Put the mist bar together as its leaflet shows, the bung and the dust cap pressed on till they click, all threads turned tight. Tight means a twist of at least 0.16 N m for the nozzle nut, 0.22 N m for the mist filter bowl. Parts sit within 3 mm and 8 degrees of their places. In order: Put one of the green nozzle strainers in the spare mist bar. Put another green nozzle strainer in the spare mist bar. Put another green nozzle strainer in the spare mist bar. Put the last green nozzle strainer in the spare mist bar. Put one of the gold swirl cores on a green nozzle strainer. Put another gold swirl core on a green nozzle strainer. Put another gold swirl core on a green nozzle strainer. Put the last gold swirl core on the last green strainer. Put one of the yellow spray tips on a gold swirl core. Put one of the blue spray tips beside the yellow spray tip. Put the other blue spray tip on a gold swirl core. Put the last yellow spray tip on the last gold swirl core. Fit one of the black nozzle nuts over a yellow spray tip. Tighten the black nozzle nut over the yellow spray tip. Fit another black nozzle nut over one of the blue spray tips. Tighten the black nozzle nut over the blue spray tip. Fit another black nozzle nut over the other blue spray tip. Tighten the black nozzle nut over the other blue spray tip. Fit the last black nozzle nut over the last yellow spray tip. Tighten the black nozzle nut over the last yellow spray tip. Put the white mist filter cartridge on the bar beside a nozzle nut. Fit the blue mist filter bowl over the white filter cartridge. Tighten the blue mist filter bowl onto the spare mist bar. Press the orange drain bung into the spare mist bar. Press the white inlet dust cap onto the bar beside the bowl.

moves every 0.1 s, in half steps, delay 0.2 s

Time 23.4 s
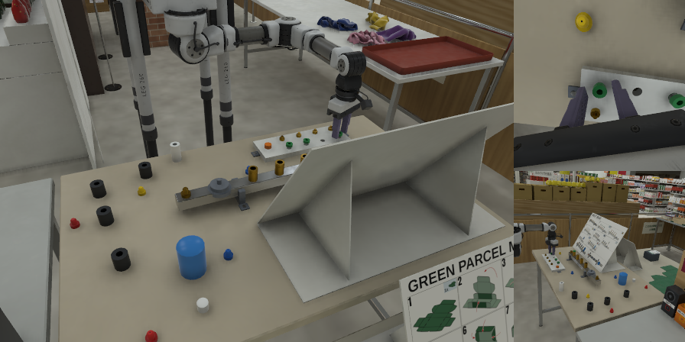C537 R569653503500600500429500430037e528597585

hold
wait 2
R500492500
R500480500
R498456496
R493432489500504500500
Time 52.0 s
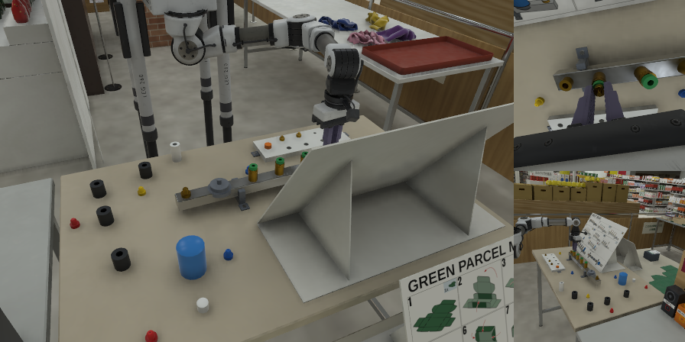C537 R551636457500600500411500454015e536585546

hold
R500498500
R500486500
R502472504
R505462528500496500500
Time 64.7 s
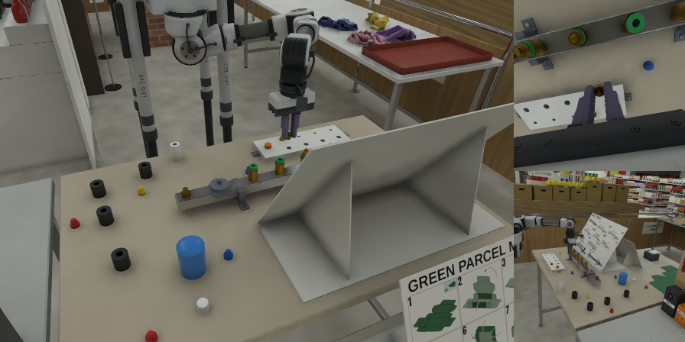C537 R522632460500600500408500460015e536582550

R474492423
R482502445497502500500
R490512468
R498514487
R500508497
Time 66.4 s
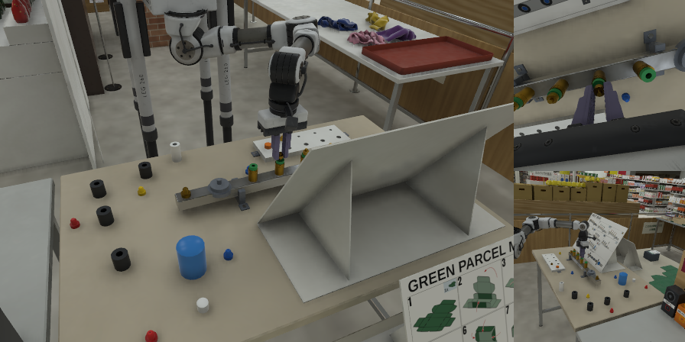C537 R516635443500600500407500462015e535583532

R502504501
hold
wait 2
R500502500501500498514
hold
hold
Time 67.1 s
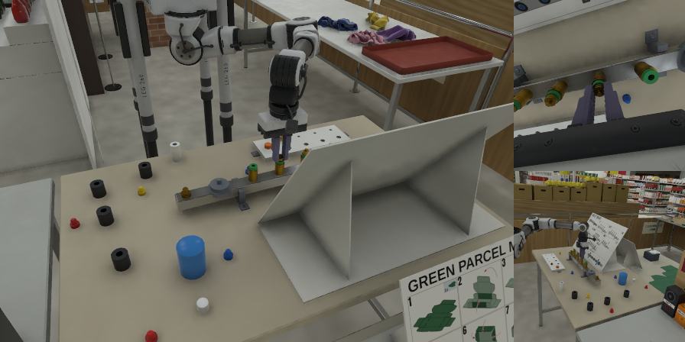C537 R516636443500600500407500462015e535583532

hold
hold
hold
R500492500
R500480500
R502466513
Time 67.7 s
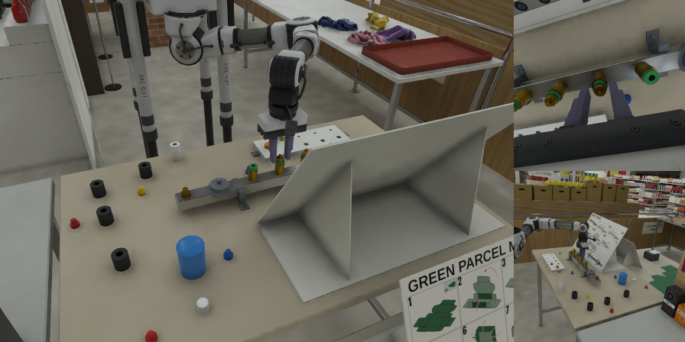C537 R516636443500600500407500462029e535583532

R503460537
R507474566499500502504
R510502590
R511526601
R510534606
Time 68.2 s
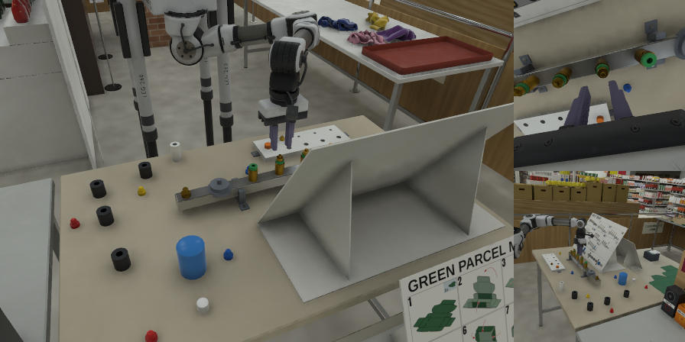C537 R518630454500600499407500462030e536581544

R510534606
R511534607
R511534604
R511534604
R510532593
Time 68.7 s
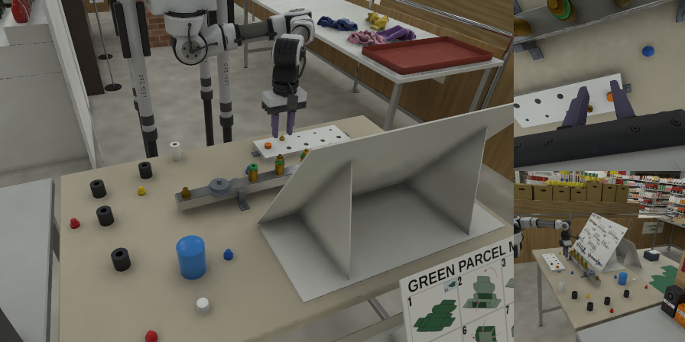C537 R520638478500600499407500462033e533586571

R506534576
R504534551
R502530528
R502520510
hold
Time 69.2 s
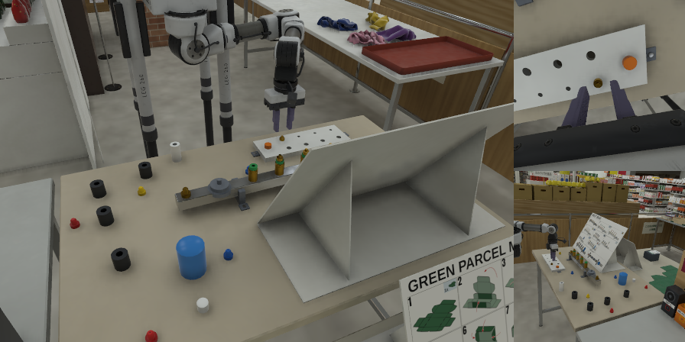C537 R522647498500600499407500462033e526592589

R500502500
hold
hold
R500508500
R500518497
R500528497
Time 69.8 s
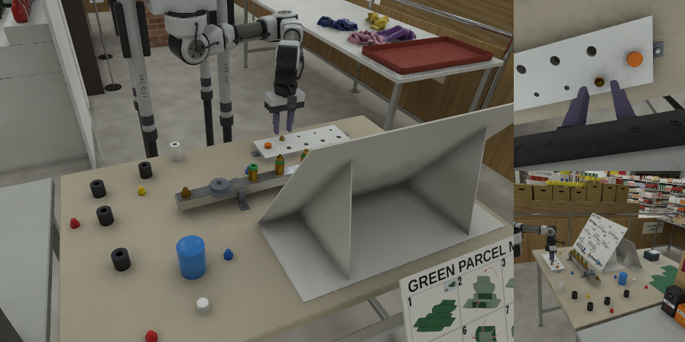C537 R522648498500600500407500462033e526592589

R500532500
R500528500
R500518500
R500508500
hold
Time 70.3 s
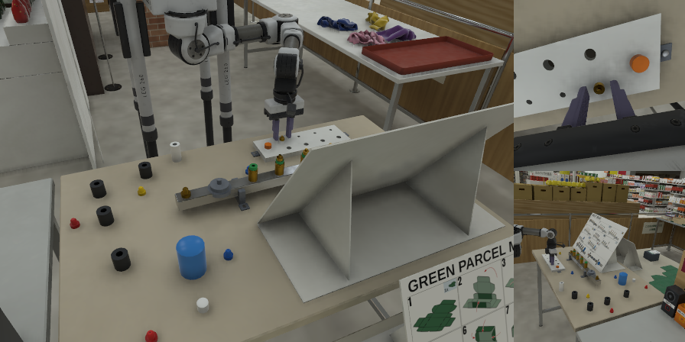C537 R522655498500600500407500462033e526596589

hold
R500500500500500500475
hold
hold
hold
hold
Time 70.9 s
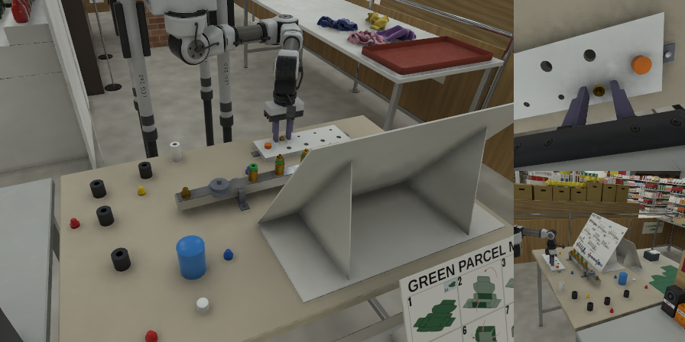C537 R522655498500600500407500462025e526596589

hold
R500498500
R500486500
R500470497
R496446486
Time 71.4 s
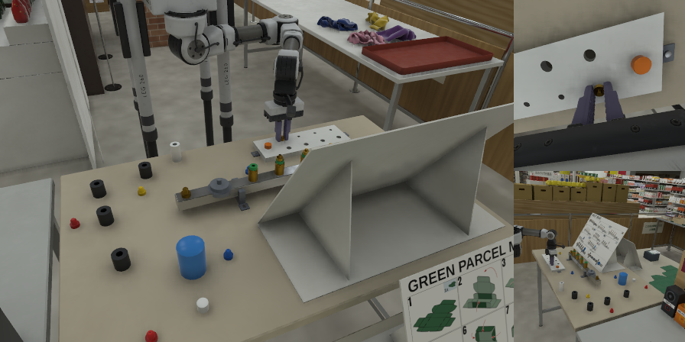C537 R522654498500600500407500462015e526595589

R489430470
R478430442
R470446419
R465464402
R462474397500500500500
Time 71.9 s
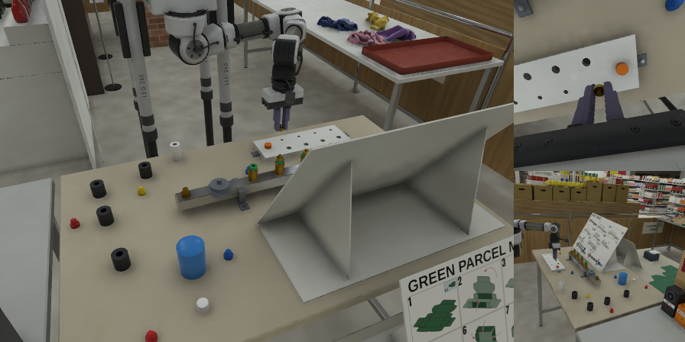C537 R518640487500600500407500462015e531587577

R461478395
R461478395
R462480397
R462480397
R462480399
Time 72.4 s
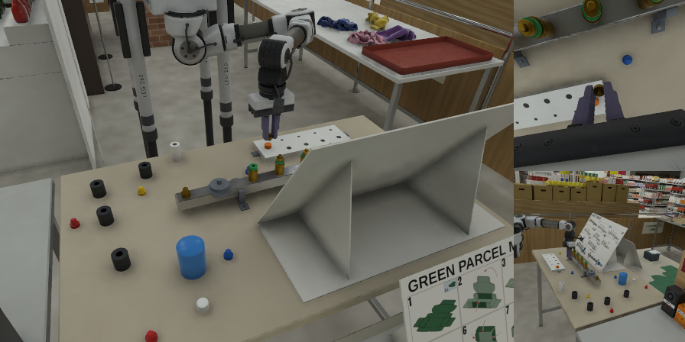C537 R509634461500600500407500462015e536581548

R464480401
R469488413
R473498430
R484508457
R493514478
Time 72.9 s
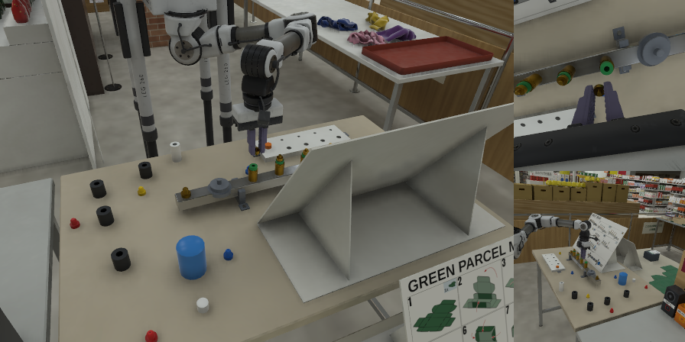C537 R499630437500600500407500462015e532579523

R499512492
hold
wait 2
R499502502
R500506500
R502508501
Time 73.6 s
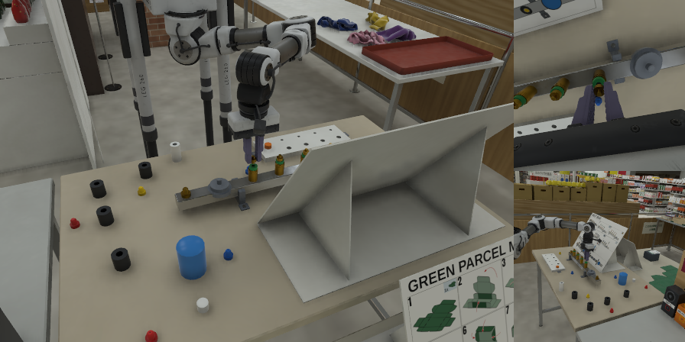C537 R499632436500600500407500462015e532580520

R502510501
R500510500
R500510500
R500510500
R500510500
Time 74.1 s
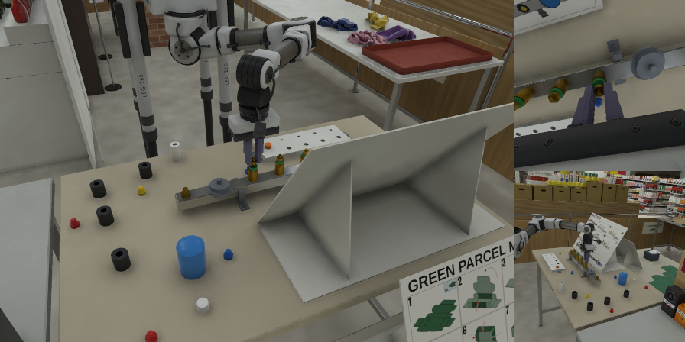C537 R499635436500600500407500462015e532581521

R500508500
hold
hold
R500500500500500500514
hold
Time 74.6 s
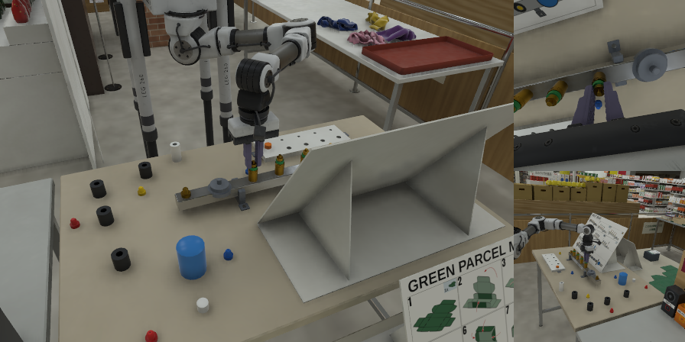C537 R499636436500600500407500462015e532581521

hold
hold
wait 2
R500498500
R500486500
R503468500
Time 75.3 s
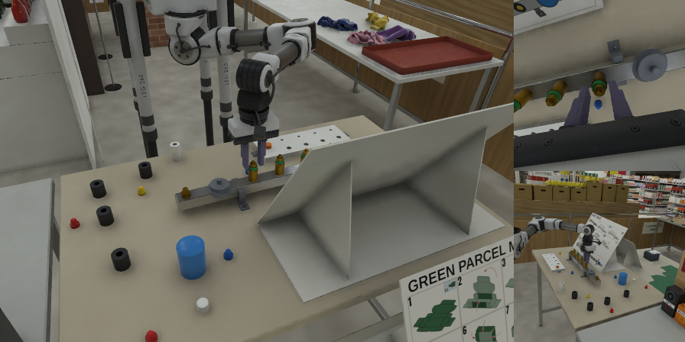C537 R499636436500600500407500462029e532581521

R515442507500496500500
R531428519500490500508
R558444537500486500500
R582474552500486500500
R598502560502486501500
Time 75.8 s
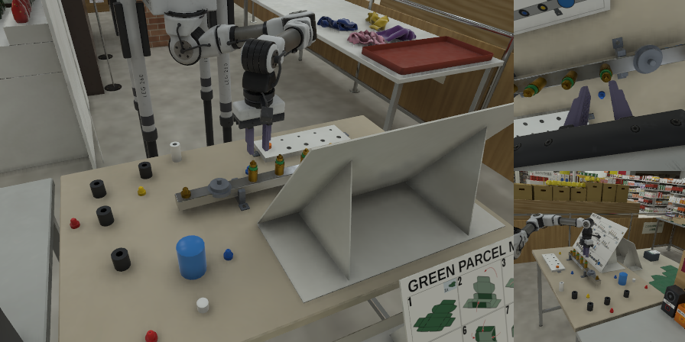C537 R507623441500600500410500456036e532575526

R600514562500486500500
R598520560501484498500
R598522560501484498500
R598522560500484500500
R598524560500484500500
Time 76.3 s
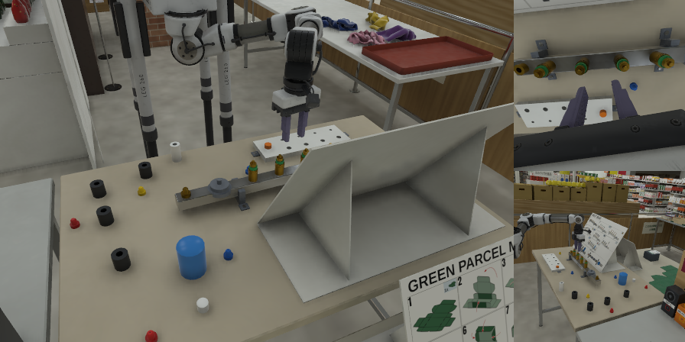C537 R529626454500600500416500446037e535579544

R597522562500484500500
R598522560501486498500
R598522560501486498500
R597522559500484500500
R598522560500484500500
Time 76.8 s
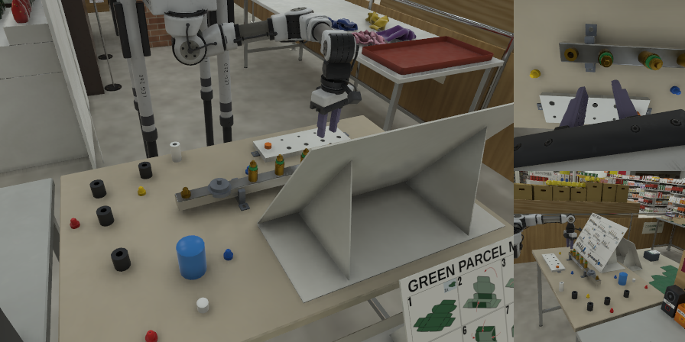C537 R554632469500600500424500435037e535583558

R598524560501484498500
R592534558501486498500
R584546553501486498500
R566556540500488500500
R545560528498488499500
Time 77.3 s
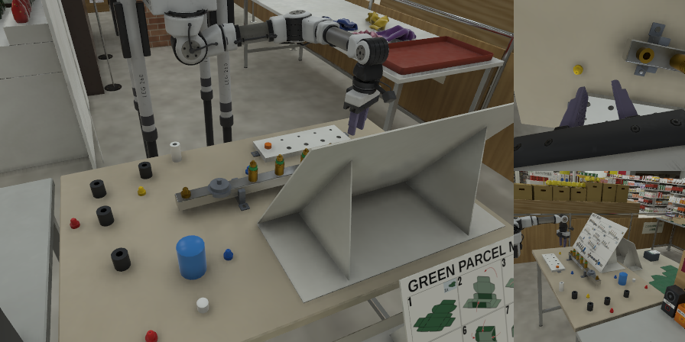C537 R578639484499600500433500426037e535587564

R521550513
R509534505
R500516500501500498500
hold
hold
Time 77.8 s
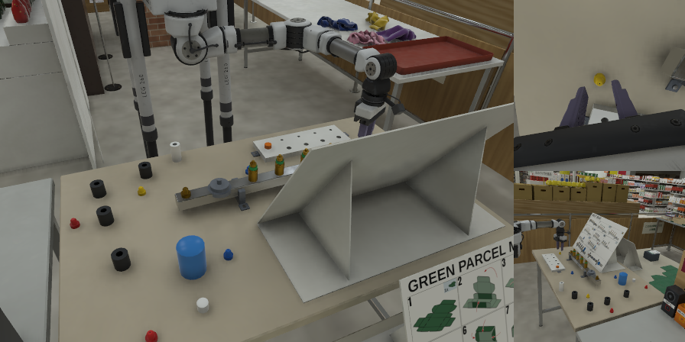C537 R584650488500600500437500422037e535593565

hold
R501510498
R501522498
R500536500
R500540500
R500534500
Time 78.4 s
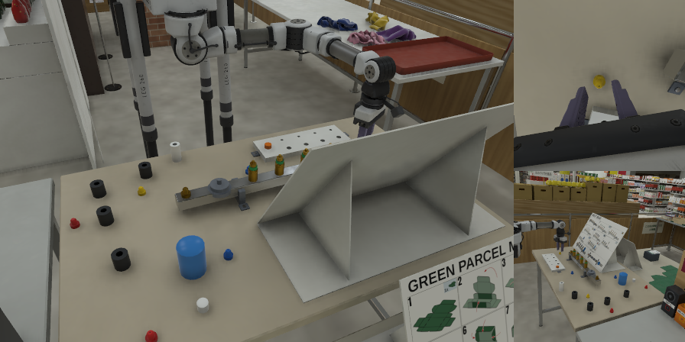C537 R584653487500600500437500422037e535594564

R500522500
R500510500
hold
R500500500
R500500500500500500474
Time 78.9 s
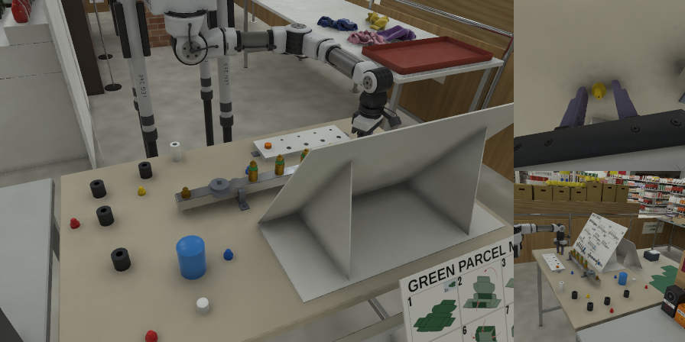C537 R584659487500600500437500422037e535597564

hold
R500500500
hold
hold
hold
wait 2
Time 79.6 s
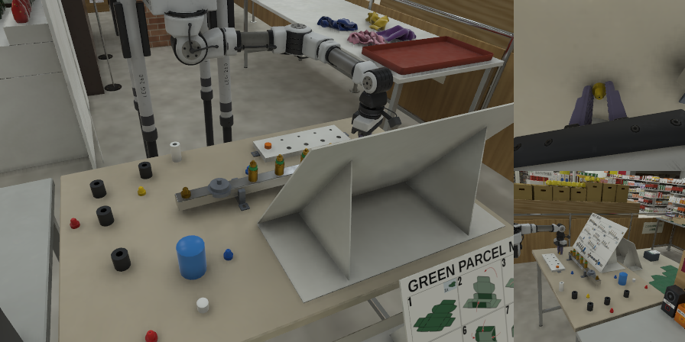C537 R584659487500600500437500422020e535597564

R500492500
R500476500
R492452493500504500500
R479428482500512500500
R460416463500520500500
R443418446500524500500
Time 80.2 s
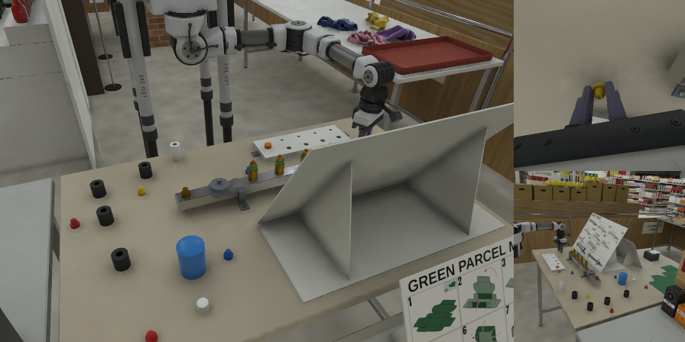C537 R582651486500600500434500425020e535593564

R432430434502526501500
R425440428500526503500
R422446428500524500500
R421450427500524500500
R425458431500522500500
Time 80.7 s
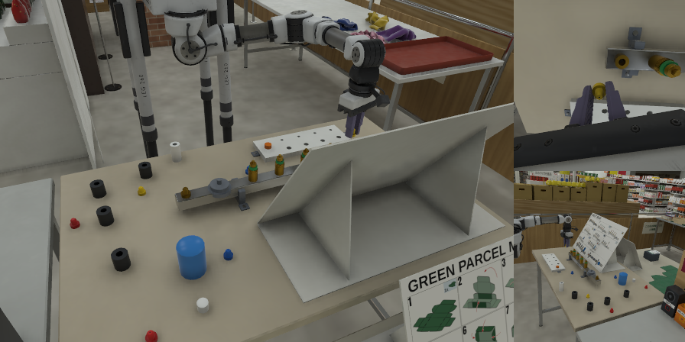C537 R565633470500600500420500440020e536583556

R434476438500520503500
R452496454499514502500
R474514475499508502500
R489518491
R498512499500502500500
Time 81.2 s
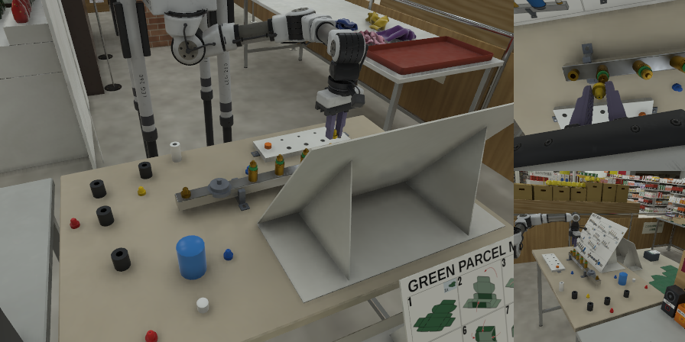C537 R551628457500600500412500453020e536581546

hold
hold
hold
R500502500
R501506498
R501510498
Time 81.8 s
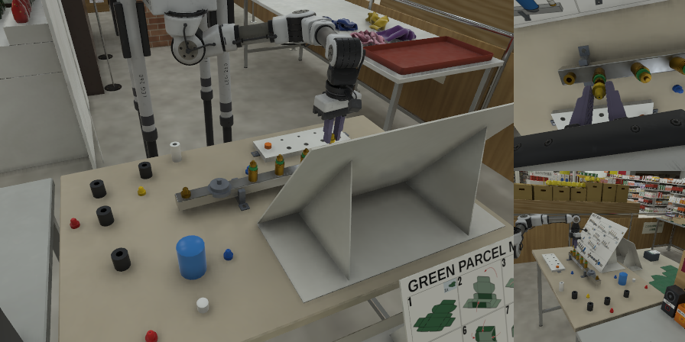C537 R551630457500600500411500454020e536582546

R501510498
R500510500
R500510500
R499510502
R500510500
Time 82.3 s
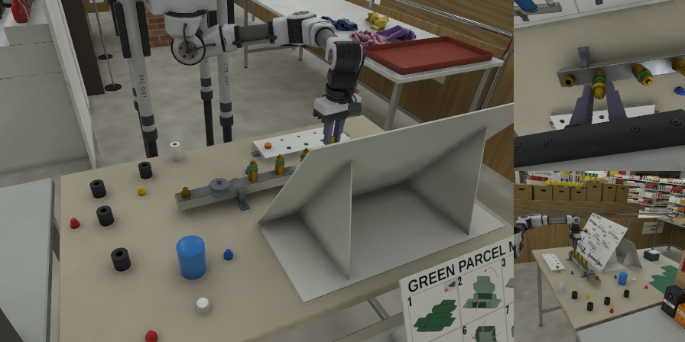C537 R551632457500600500411500453020e536583546

R500508500
hold
hold
R500502500500500500513
hold
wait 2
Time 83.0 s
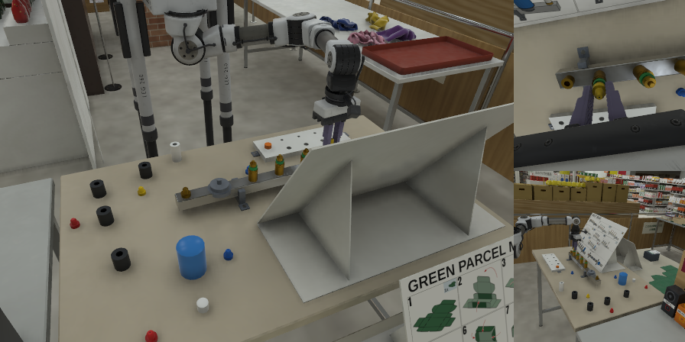C537 R551634457500600500411500453020e536583546

hold
hold
R500492500
R500478500
R489458501
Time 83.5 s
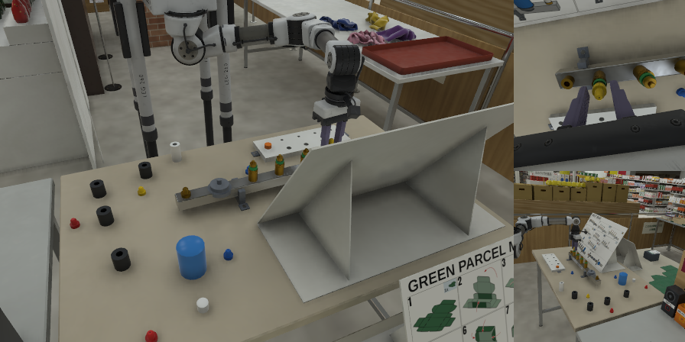C537 R551634457500600500411500453033e536583546

R470440501
R441452502500502500504
R412490504500504500500
R395528505500506500500
R391546504500506500500
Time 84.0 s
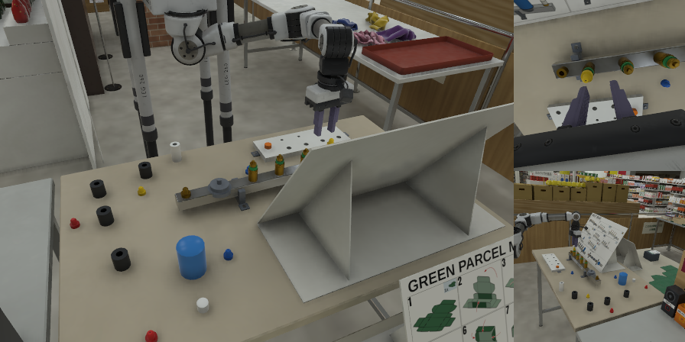C537 R540624457500600500411500455033e535578547

R390550503500506503500
R390550503500506503500
R391550504499506502500
R393550506500506500500
R404552505
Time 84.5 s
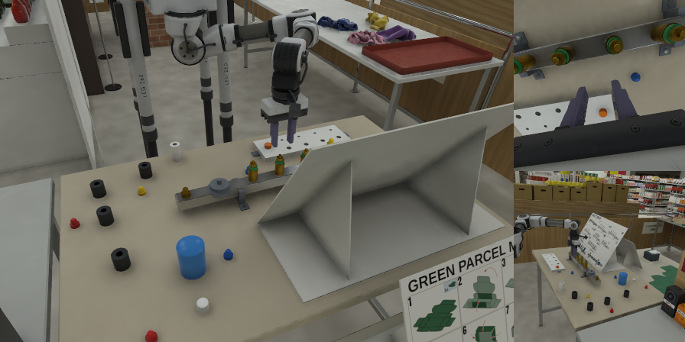C537 R513636458500600500409500459037e536582547

R425554502502504501500
R452552501
R475540502499502502500
R492524501
hold
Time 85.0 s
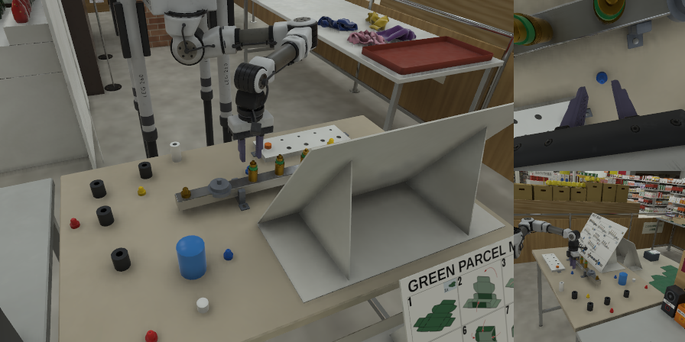C537 R496649459500600500408500462037e537587541

hold
hold
R500510500
R500522500
R498536499
R500542500
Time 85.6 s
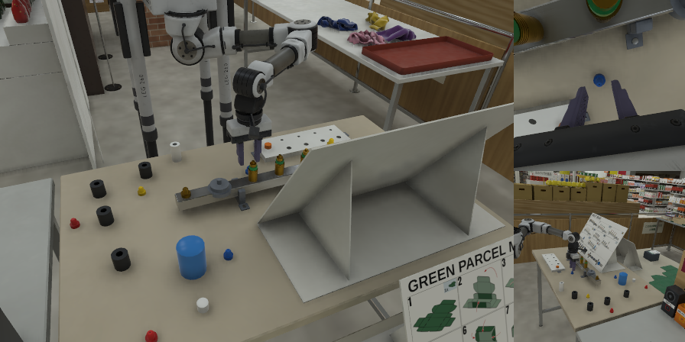C537 R496651459500600500408500462037e537589541

R500536500
R500522500
R500510500
R500504500
hold
